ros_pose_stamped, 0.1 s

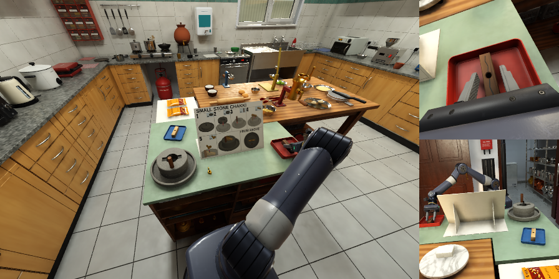R 446 -571 31, 75 -8 -65, -10 -100 2, 44. Base. Head -20 42. Camera 19 123 656, 70 -25 -67, -34 -94 0
pose: {position: {x: 0.4464, y: -0.5713, z: 0.0309}, orientation: {x: 0.908, y: -0.041, z: 0.416, w: 0.028}}
gripper: {position: 0.0442}
base: {forward: 0.0000, left: 0.0000, turn_left: 0.000}
head: {pan: -0.348, tilt: 0.733}

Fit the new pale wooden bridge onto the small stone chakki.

pose: {position: {x: 0.4461, y: -0.5710, z: 0.0499}, orientation: {x: 0.908, y: -0.041, z: 0.415, w: 0.028}}
base: {forward: 0.0000, left: 0.0001, turn_left: 0.000}
